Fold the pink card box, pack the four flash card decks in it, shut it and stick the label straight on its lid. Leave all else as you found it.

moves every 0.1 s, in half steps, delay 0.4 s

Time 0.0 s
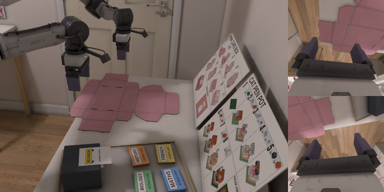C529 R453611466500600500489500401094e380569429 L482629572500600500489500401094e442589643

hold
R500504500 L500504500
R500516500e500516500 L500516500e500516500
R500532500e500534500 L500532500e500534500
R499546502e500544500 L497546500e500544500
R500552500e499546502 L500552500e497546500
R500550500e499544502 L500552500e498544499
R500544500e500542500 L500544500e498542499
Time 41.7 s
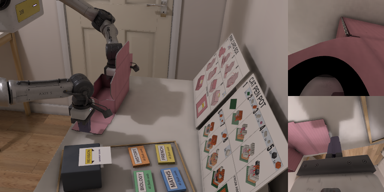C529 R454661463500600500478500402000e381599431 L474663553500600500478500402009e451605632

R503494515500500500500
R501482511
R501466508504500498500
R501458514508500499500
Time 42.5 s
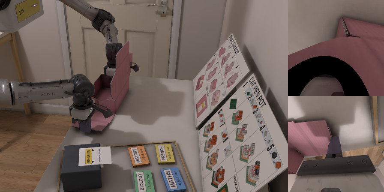C529 R455658466500600502478502402000e381599431 L474663554500600500479500402009e451605632

R499488507515500497500
R491506472515500497500
R487534453510500498500
R488554454507500498500
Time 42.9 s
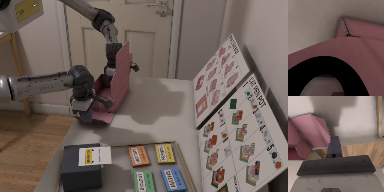C529 R456651471502599512479512403000e382598430 L474663554500600500479500402009e451605632

R493540474
R498512490
R498500499
R498500499
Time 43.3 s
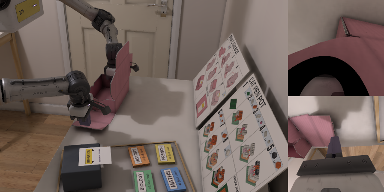C529 R454657464504598520479520404000e376596428 L474663554500600500478500402009e451605632

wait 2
R499510504
R499520507
R498524509
R499522507
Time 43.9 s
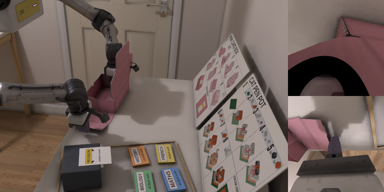C529 R454659463504598520479521404000e376596428 L474663554500600500478500402009e451605632

R499514507507500498500
R501504511515500497500
R500490513525500495500
R500482516533500494500
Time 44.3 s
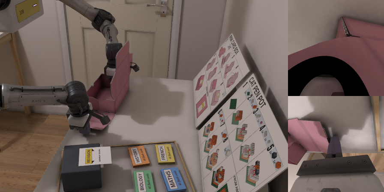C529 R454662464504598520479521404000e376598429 L474663554500600500478500402009e451605632

R502482517536500493500
R504486521538500492500
R504486524538500492500
R502486523535500492508
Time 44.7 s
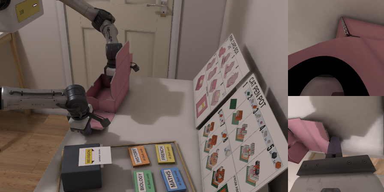C529 R455663466507595531480532407000e375599430 L474663554500600500478500402009e451605632

R504478524532502492500
R503468531529502493530
R504456542518500497500e500496497
R507450555508498499540
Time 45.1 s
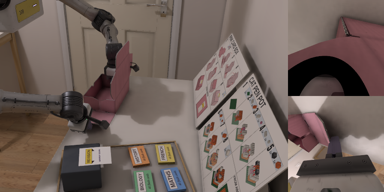C529 R456659470512582555482557420000e372600430 L474663554500600500478500402009e451605632

R511458568503500500537
R514474575
R513492580
R514504578497498500500
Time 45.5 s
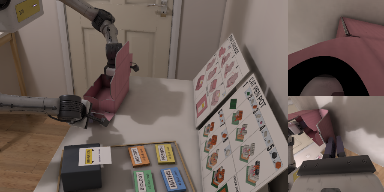C529 R457650478516569571485573433017e372601430 L474663554500600500478500402009e451605632

R511510568490498502500
R509512556481500505500
R507514539471500507500
R504512527465498508500
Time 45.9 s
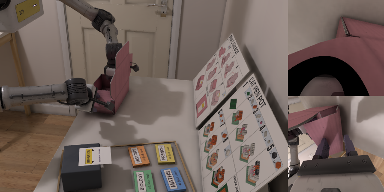C529 R460645492516568571485573434049e375604433 L474663554500600500478500402009e451605632

R501512514464500507500
R499512507462500508495
R499514502464500509500
R498516499465500508490
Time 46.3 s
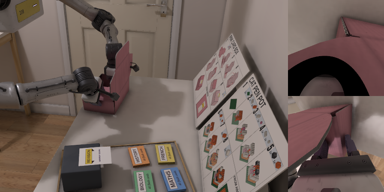C529 R463648505513580559483561422050e386608439 L474663554500600500478500403009e451605632

R497520497465500508500
R497522495464500509489
R498526496464500509500
R497532497465498508500
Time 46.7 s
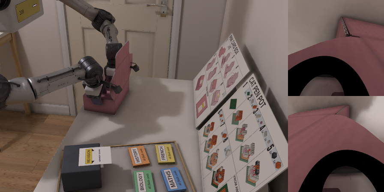C529 R463650506508592539480540410050e392608441 L474663554500600500478500403009e451605632

R495538496475498505500
R497540497486500504482
R497526497493500502500
R496510502499498502490
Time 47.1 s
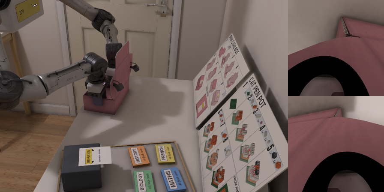C529 R463655505502600510478510403036e401609447 L474663554500600500478500403009e451605632

R496504499500500500490
R494500495499500502490
R493496492499498502490
R493496492
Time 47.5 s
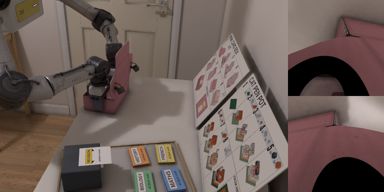C529 R463660504500600500478500402025e402611449 L474663554500600500478500402009e451605632

R494496495
R495496496
hold
hold
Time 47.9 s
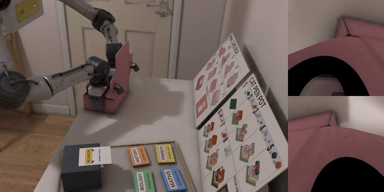C529 R462659503500600501478501402014e402610448 L474662554500600500478500403009e451606632

R497500497499500502493
R497500497500500500493
R497500497500498500493
hold
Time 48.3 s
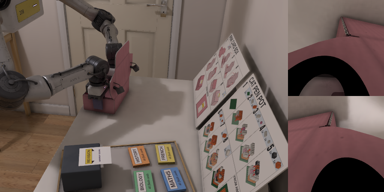C529 R462658503500600500478500402014e402610448 L473662554500600499477500403009e451606632

hold
R499498502500498500495
hold
hold
hold
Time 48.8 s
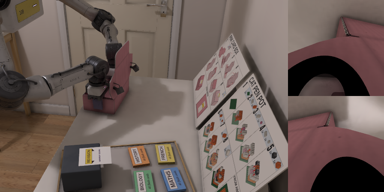C529 R462659502500600499478499403009e402610447 L473662553500600500478500403009e451605632

hold
hold
hold
R499508502503498500508
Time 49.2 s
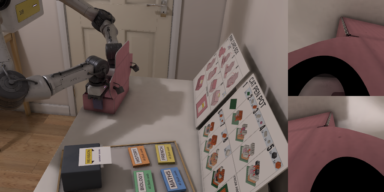C529 R462658502500600499478499402009e402610448 L473662553500600499478500403009e451606632

R499516502
R499522502
R497532500
R497540500
R496538502500498500508
R496532502
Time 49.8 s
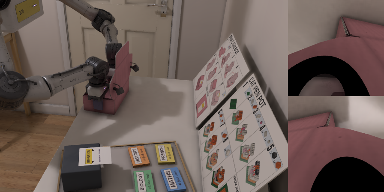C529 R462659502500600500478500402009e401610448 L473662553500600500478500402009e451605632

R495534503
R493534502
R493534502
hold
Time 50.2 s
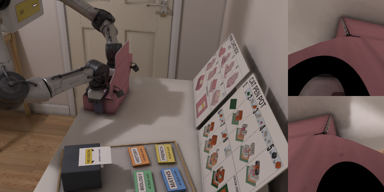C529 R462662502501600500478500402010e401611448 L473662553500600500478500402009e451605632

hold
hold
R493518502 L495506503
R497504503 L495502503
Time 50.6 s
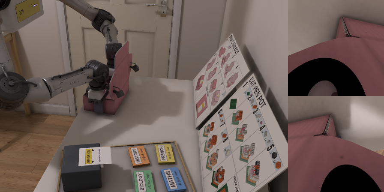C529 R462663502501600500478500402009e401611448 L473662553500600500478500402009e451605632

R513500500500498503500 L509502502
R534500496 L530502498500498500500
R555502493500498500500 L548502495500498500500e512482479
R564502490500496500500 L558502493500496500500
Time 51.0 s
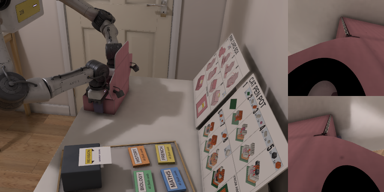C529 R462662502501600500478500402010e401611448 L473662554500600500478500402009e451606632

R572502491500496500500e547488525 L563502492500496500500
R576502489500496500500 L568502493500496500500
R578502489500496500500 L572502491500496500500
R576502489 L569502491500496500500
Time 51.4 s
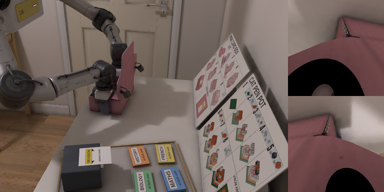C529 R472662501500600500481500402009e407610452 L482662553500600500480500402009e453603628

R570502490498498499500 L563502492501496498500
R566502492498496499500 L558502493501496498500
R556502494 L551502495
R543502494500498500515 L539502496498498499515
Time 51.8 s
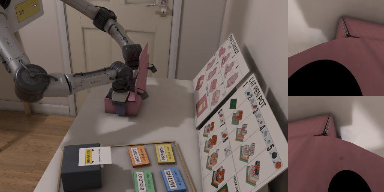C529 R489662499499600500484500401009e418608459 L497662551499600500483500401009e455599619

R524502496 L521502496
L506502499501500498500
hold
hold
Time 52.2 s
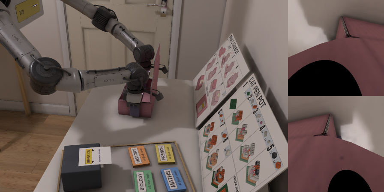C529 R501662497500600500486500401009e425605466 L508662549499600500485500401009e455596610

hold
hold
hold
R497496500 L497496500500500500503
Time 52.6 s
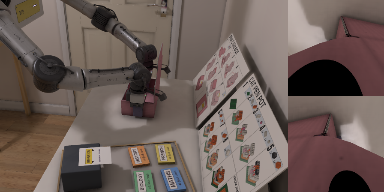C529 R503662497500600500486500401018e427604468 L509662549500600500486500401024e455595607

R497460500 L497460500
R497418500500500500506 L494418501500502500503e523468539
R497400495500494497500 L495398503497508497500e527460553
R493408487500486500512 L488402508495518496500
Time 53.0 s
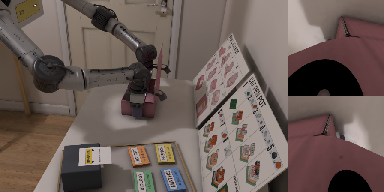C529 R503662497500600500486500401024e427604468 L509662549500600500486500401027e455595607

R482444468500468503500 L476424514492534494500
R479478450500452500507 L472442519488548490503
R475498439500444500500 L470452522485556490500
R476502437502442501506 L467454522486558491500
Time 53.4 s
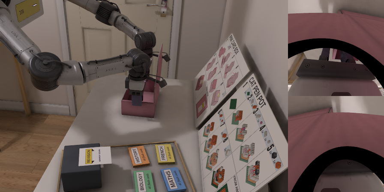C529 R502645496501600500489500401034e427600463 L508645550501600499482499402030e459590615

R478502438500442500500 L468456520488556490500
R479504437500442500507 L469456519486556489500
R478504438500442500500e473478460 L468458520486556489500e498484560
R478502438500442500506 L469462519486554489503
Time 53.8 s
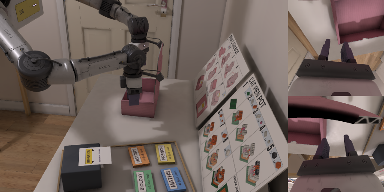C529 R497640485500600500525500403048e423595454 L502632554506599488448493415033e461587630

R479502437500442500500 L467468515486554489500
R478502436499442502504 L466472511485556490500
R476504437500442500500 L466476511486556489500
R478506438500440500503 L467476512486556489500
